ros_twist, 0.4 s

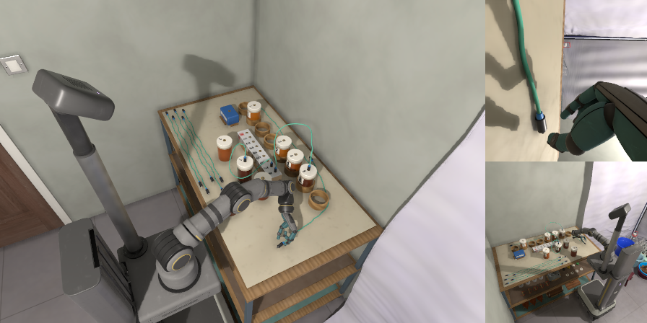R 482 -11 47, -65 -24 -72, 27 -96 7, 14, tips 12 21 104, 12 59 106, 5 36 62. Base. Camera 59 -500 1187, 30 61 -73, 90 -43 0

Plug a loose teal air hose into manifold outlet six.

twist: {linear: {x: 0.003, y: 0.022, z: 0.011}, angular: {x: 0.00, y: 0.00, z: -0.04}}
gripper: {position: 0.014}
thumb: {thumb_x: 0.000, thumb_y: 0.000, thumb_z: 0.000}
index: {index_x: 0.000, index_y: 0.000, index_z: 0.000}
middle: {middle_x: 0.000, middle_y: 0.000, middle_z: 0.000}
cmd_vel: {linear: {x: 0.000, y: 0.000}, angular: {z: 0.000}}
